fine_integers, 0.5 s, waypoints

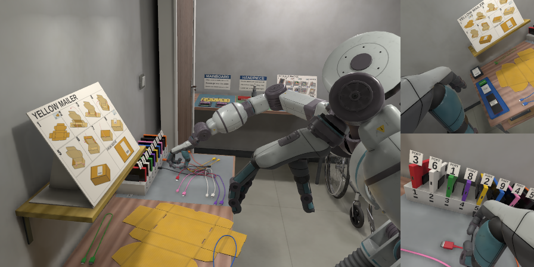R 801 -539 40, 5 24 -97, 97 -24 -1, 6, tips 24 39 133, 26 77 135, 9 54 93. L 458 449 480, 0 0 -100, -100 0 0, 119, tips 21 14 152, 30 -130 154, 6 -130 154. Base. Camera 566 998 825, 7 -94 -35, -100 -8 2
80065,-53869,3966,-23377,-18234,-2834,620,2425,3917,13330,2649,7718,13500,884,5436,9315,45781,44882,47980,-22253,22151,2,11900,2136,1355,15193,2992,-12959,15360,576,-13010,15448,0,0,0

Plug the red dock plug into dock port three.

79361,-53666,3226,-22025,-19703,-2650,609,2414,3925,13332,2667,7752,13483,884,5440,9330,45769,44895,47888,-22212,22214,-8,11900,2136,1352,15193,2992,-12958,15360,576,-13010,15448,5,4,7
